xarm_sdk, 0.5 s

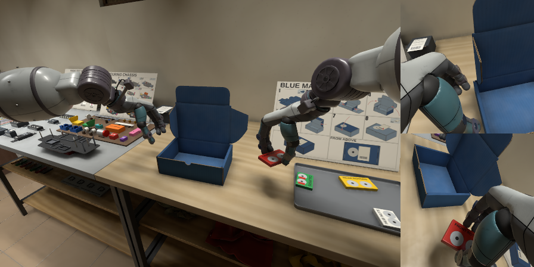R 638 -262 976, -1 0 -100, 62 79 -1, 48, tips 22 20 153, 30 89 155, 6 89 155. L 625 149 980, 5 -38 -92, -98 -19 3, 64, tips 21 -16 153, 30 -101 155, 6 -101 155. Base. Camera 116 -264 1279, 82 38 -43, 40 -92 -4
right.set_servo_cartesian([638.4, -261.8, 975.9, -179.6, -0.2, 141.9])
right.set_gripper_position(345)
right.move_thumb(21.5, 20.1, 153.1)
right.move_index(29.6, 89.1, 154.8)
right.move_middle(5.8, 88.6, 154.5)
left.set_servo_cartesian([625.3, 149.2, 979.6, 178.2, -22.6, -78.3])
left.set_gripper_position(459)
left.move_thumb(21.4, -15.9, 153.4)
left.move_index(29.5, -100.6, 154.9)
left.move_middle(6.0, -100.7, 154.7)
base.move(0.0, 0.0, 0.0)

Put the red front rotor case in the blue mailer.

right.set_servo_cartesian([638.7, -170.7, 975.2, -179.6, -0.5, 163.2])
right.set_gripper_position(239)
right.move_thumb(21.2, 25.6, 152.8)
right.move_index(29.6, 85.7, 153.9)
right.move_middle(5.9, 86.6, 153.6)
left.set_servo_cartesian([625.2, 149.0, 979.6, 178.2, -22.6, -78.3])
left.set_gripper_position(456)
left.move_thumb(21.3, -16.4, 153.4)
left.move_index(29.5, -101.4, 154.9)
left.move_middle(6.0, -100.5, 154.6)
base.move(-0.1, 0.1, 0.0)
